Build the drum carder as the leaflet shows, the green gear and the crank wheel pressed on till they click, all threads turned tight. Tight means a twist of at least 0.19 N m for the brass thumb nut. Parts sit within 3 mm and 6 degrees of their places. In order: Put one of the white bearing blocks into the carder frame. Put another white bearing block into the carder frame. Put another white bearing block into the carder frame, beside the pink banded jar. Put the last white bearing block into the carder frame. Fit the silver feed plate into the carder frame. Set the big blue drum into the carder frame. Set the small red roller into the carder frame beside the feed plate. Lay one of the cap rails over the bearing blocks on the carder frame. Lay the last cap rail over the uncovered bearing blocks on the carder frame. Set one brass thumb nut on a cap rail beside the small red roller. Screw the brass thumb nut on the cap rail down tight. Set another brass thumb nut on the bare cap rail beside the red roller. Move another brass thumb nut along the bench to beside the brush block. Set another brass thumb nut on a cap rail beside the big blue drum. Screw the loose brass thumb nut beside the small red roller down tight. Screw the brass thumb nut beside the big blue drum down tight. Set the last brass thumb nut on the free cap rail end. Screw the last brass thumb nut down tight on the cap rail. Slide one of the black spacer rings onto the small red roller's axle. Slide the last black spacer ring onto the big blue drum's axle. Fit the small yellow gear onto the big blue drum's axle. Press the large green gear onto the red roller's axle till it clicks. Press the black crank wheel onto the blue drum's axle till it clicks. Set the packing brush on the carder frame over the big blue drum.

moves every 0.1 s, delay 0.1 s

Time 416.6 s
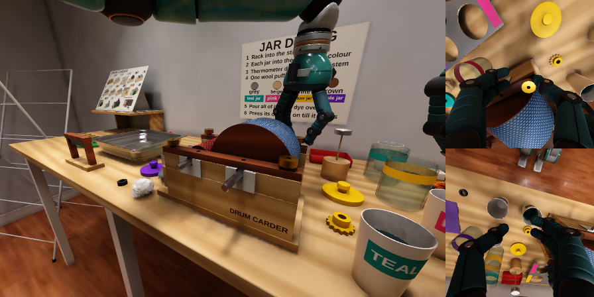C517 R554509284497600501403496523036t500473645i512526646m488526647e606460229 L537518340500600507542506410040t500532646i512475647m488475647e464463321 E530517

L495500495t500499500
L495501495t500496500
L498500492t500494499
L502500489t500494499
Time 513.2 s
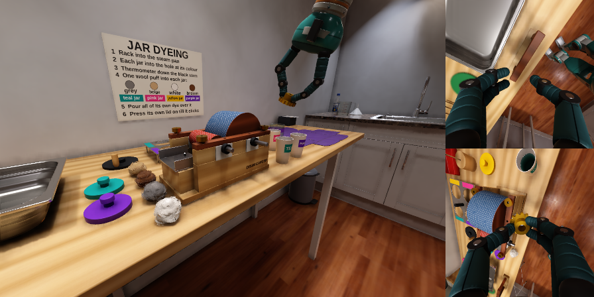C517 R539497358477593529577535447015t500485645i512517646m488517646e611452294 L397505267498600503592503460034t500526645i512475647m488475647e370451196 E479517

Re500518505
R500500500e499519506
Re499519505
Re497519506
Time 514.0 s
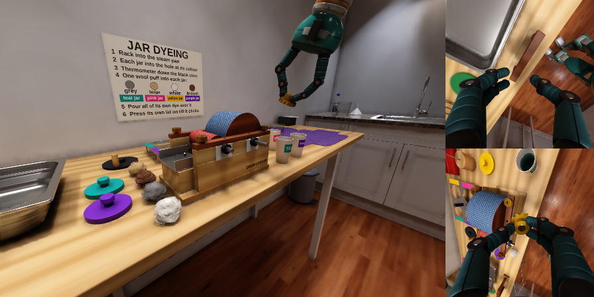C517 R539497358477593529577536447015t500485645i512517646m488517646e609469299 L397505267498600503592503460034t500526645i512475647m488475647e370451196 E479517

R500501500e490526507
Re488526507
R500500501500500500500e486527507
Re484527507
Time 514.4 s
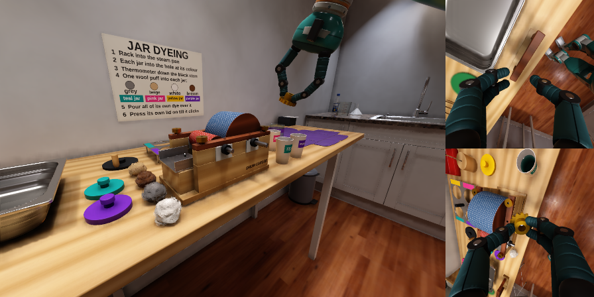C517 R539497358477593529577535447015t500485645i512517646m488517646e604481302 L397506267498600502592503460034t500526645i512475647m488475647e370452196 E479517

R500502499502500502500e487530503
R500512493509502509500e506541488
R500524487515505516500e526550469
R500527483518505520500t500514494i500487495m500489496e533553456
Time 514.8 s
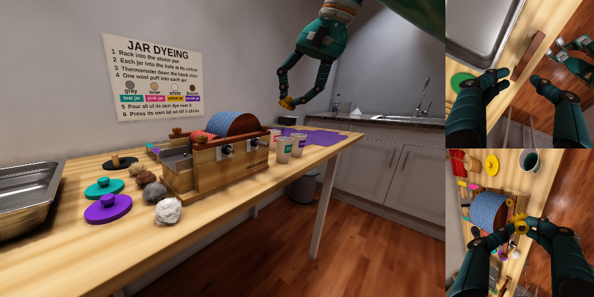C517 R539503356467585541570551449015t500485645i512517646m488517646e606498297 L397506267498600502592503460034t500526645i512475647m488475647e371452196 E479517

R500525483519504521500t500513495i500488496m500490497e528555448
R499529484518503521500
R499528485517503521500t500514494i500487495m500489496
R499528485517503522500t500513495i500488496m500490497
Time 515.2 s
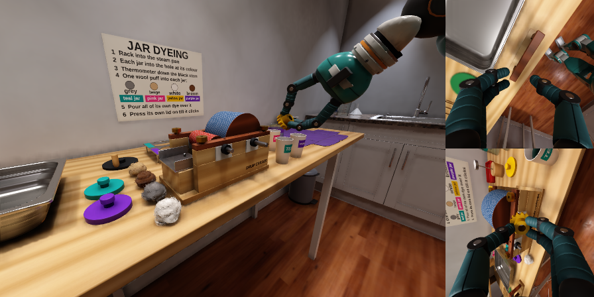C517 R538513349448557563546581465015t500485645i512517646m488517646e615522273 L397506267498600502592503460034t500526645i512475647m488475647e370452196 E479517

R500528486517503522500t500515494i500487495m500489496
R499528486517502522500
R497526488516502521500t500513495i500488496m500490497
R494523495515502519500t500514494i500487495m500489496
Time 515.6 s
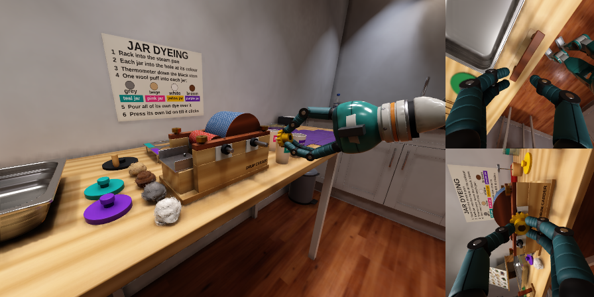C517 R538524343438521575517598486015t500485645i512517646m488517646e608542241 L397506267498600502592503460034t500526645i512475647m488475647e370452196 E479517

R491518502512501515500t500513495i500488496m500490497
R490511508506500509500m500490496
R491504510502500503500
R494500507
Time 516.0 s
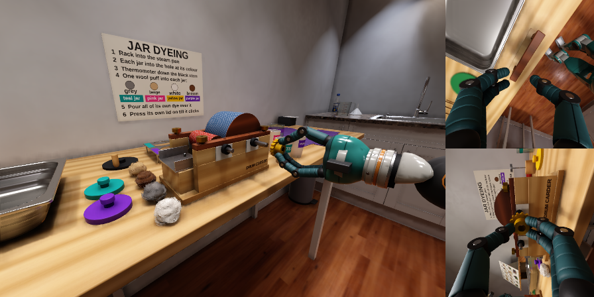C517 R534528346437504577502600497015t500485645i512517646m488517646e605545237 L397506267498600502592503460034t500526645i512475647m488475647e370451196 E479517

R497500503
hold
hold
hold
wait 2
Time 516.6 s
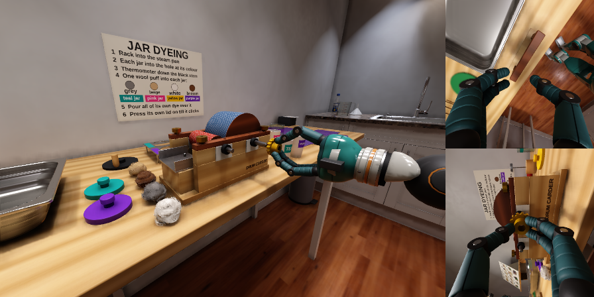C517 R533529347437504577503600497015t500485645i512517646m488517646e604545238 L397506267498600502592503460034t500526645i512475647m488475647e370451196 E479517

R497499499501502501500
R495498499501504501500
R495498500
R498499500
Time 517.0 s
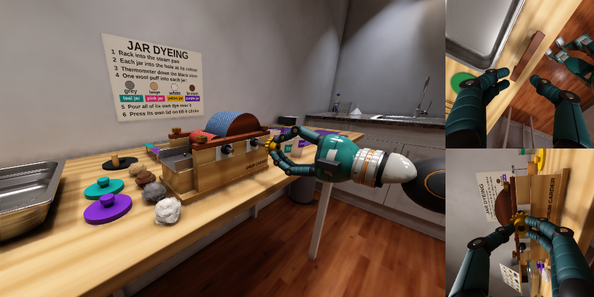C517 R532528346439503580502600498015t500485645i512517646m488517646e598549236 L397506267498600502592503460034t500526645i512475647m488475647e371452196 E479517

hold
hold
hold
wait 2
R499501501
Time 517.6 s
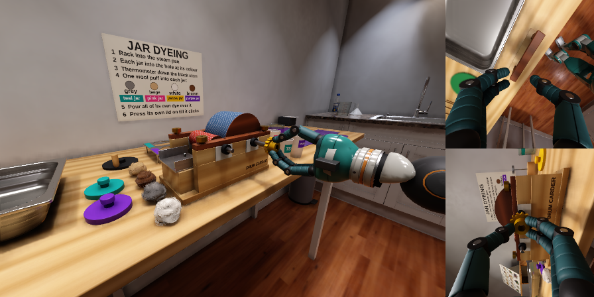C517 R532528346439503580502600498015t500485645i512517646m488517646e598549236 L397506267498600502592503460034t500526645i512475647m488475647e370451196 E479517

hold
R498501502
R497500504
R497500504
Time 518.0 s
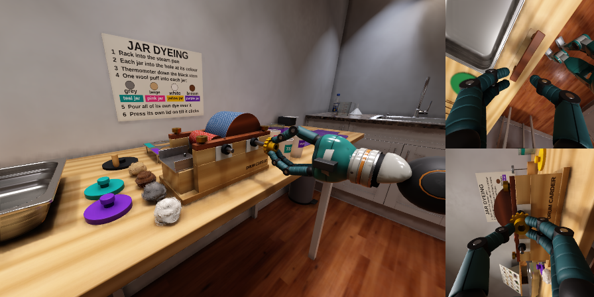C517 R531528347439503580502600498015t500485645i512517646m488517646e597549237 L397506267498600502592503460034t500526645i512475647m488475647e370452196 E479517

R498500503
R499500501
hold
hold
R495500505
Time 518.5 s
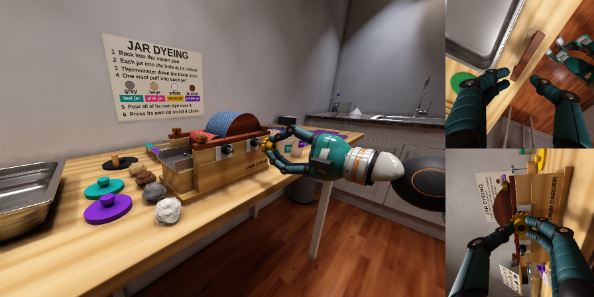C517 R530528348439503580502600498015t500485645i512517646m488517646e597549238 L397506267498600502592503460034t500526645i512475647m488475647e370452196 E479517

R491500511
R489500513
R490500513
R493500510
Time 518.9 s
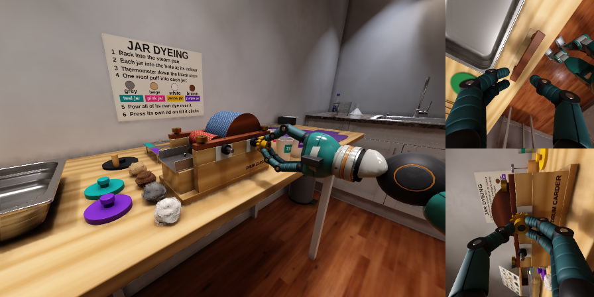C517 R526528353439503579502600498015t500485645i512517646m488517646e592550243 L397506267498600502592503460034t500526645i512475647m488475647e370452196 E479517

R496500506
R498500502
R499500501
hold
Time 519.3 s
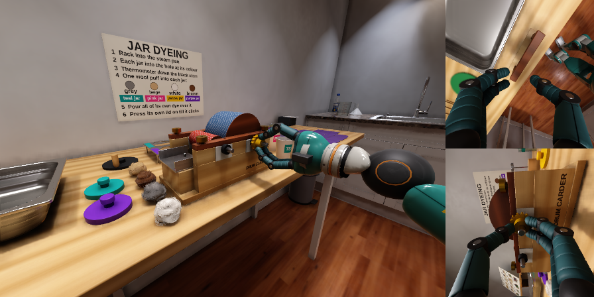C517 R525528355439503579502600498015t500485645i512516646m488517646e591551245 L397506267498600502592503460034t500526645i512475647m488475647e370452196 E479517

hold
hold
Rt500507497i500494498m500495498
Rt500501500i500499500m500499500
Rt500498500i500501500m500501500
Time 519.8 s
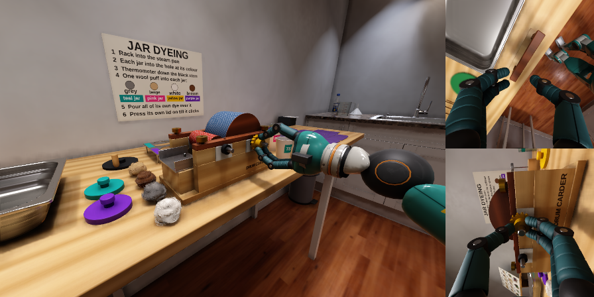C517 R525528355439503579502600498017t500484646i512517646m488518646e591551245 L397506267498600502592503460034t500526645i512475647m488475647e370452196 E479517

Rt500497500i500503500m500503500
Rt500496500i500504500m500504500
R501500499t500490500i500508500m500509500
R508500490i500509500m500510501
R513497481499500500500i500506500m500506500
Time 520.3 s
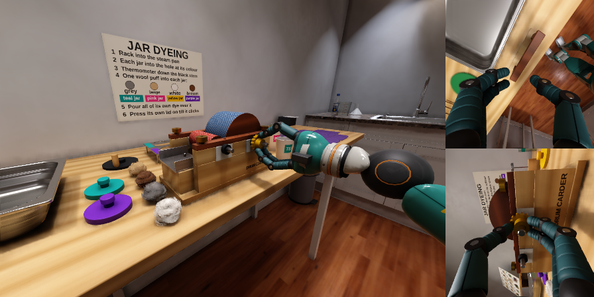C517 R525528354439503579502600498029t500477646i512523646m488524646e592551243 L397506267498600502592503460034t500526645i512475647m488475647e371451196 E479517

R509488480494500500500m500501500
R501478484488501501500m500499500
R491472489483502502500e474506519
R483472493478503502500
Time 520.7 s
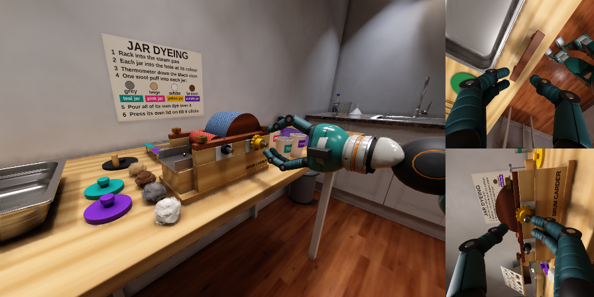C517 R528522347440512579501599486038t500472646i512527646m488527646e587552243 L397506267498600502592503460034t500526645i512475647m488475647e370452197 E479517

R477472497473505502500
R471475499470506502500
R466480498467508502500
R464484496465510501500e459463573
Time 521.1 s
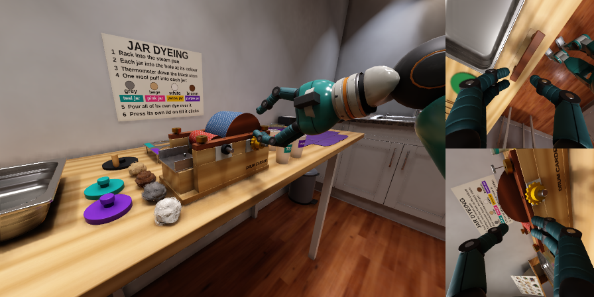C517 R517511345445540573494586449038t500472646i512527646m488527646e569547270 L397505267498600502592503460034t500526645i512475647m488475647e370451196 E479517

R463486494465512500500e470453569
R467488494468514499500e475451558
R480492495480510499500e482468533
Re493489511
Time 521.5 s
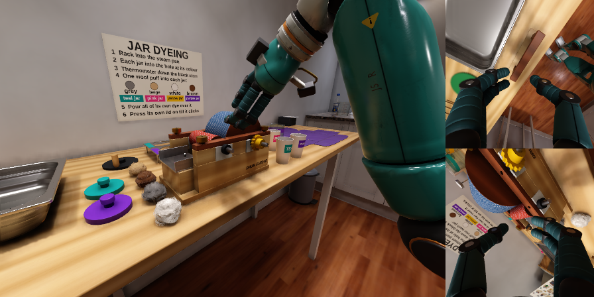C517 R502506343456570556481554418038t500472646i512527646m488527646e558529293 L397506267498600502592503460034t500526645i512475647m488475647e371452196 E479517

hold
hold
B500500501
B503503508
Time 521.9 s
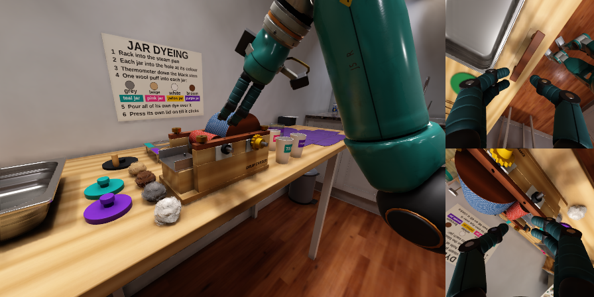C517 R502505342457572555480552417038t500472646i512527646m488527646e558529294 L397505267498600502592503460034t500526645i512475647m488475647e370451196 E479517

B507508521
B511515537
R497501501499500500500 B515520550
R497500500 B518525561
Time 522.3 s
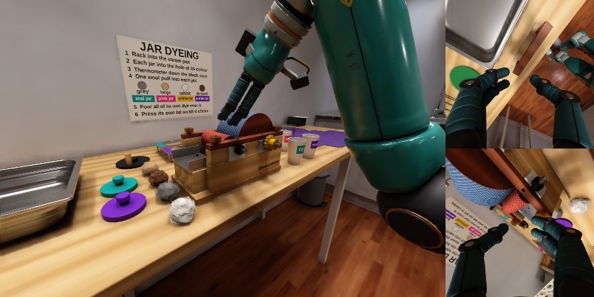C517 R502506342457572555480551417038t500472646i512527646m488527646e554529295 L397505267497600502592503460034t500526645i512475647m488475647e369451194 E479517

B519528568
B520529572
B520528571
B519527568
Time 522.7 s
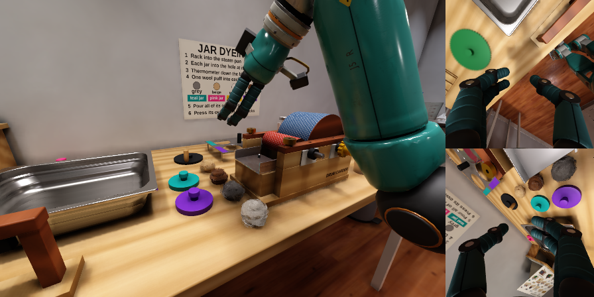C517 R502506342457572554480551416038t500472646i512527646m488527646e554529296 L397506267498600503592503460034t500526645i512475647m488475647e369451193 E479517

B517525561
B514520550
B511515537
B507509523
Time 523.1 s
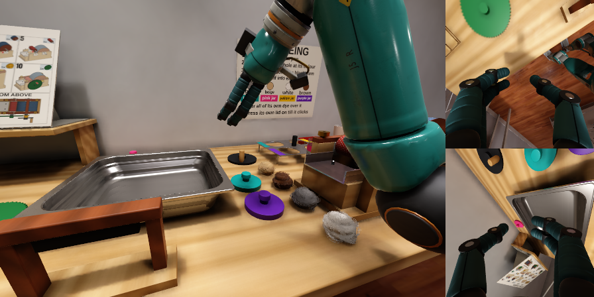C517 R502506342457572554480551416038t500472646i512527646m488527646e558529294 L397506267498600503592503460034t500526645i512475647m488475647e371451196 E479517

hold
B500500501
B500500501
B501501504
